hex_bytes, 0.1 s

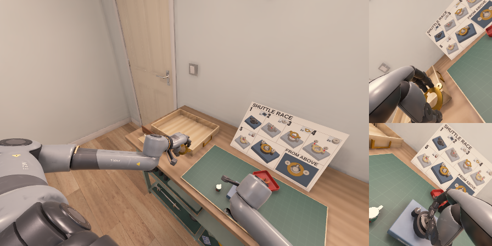R 263 581 313, 2 100 3, 67 -4 74, 0, tips 16 37 107, 24 53 109, 6 45 64, -14 43 56. L -10 513 502, 12 94 33, -65 32 -69, 51, tips 17 -12 124, 27 -80 125, 6 -80 125, -14 -43 57. Camera 1440, 0 57 82, 100 0 0

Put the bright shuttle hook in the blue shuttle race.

8037FF81F800800800FFF8008008008008008008008008008008008008008008008008008009E8800800800800800800800800800800800800
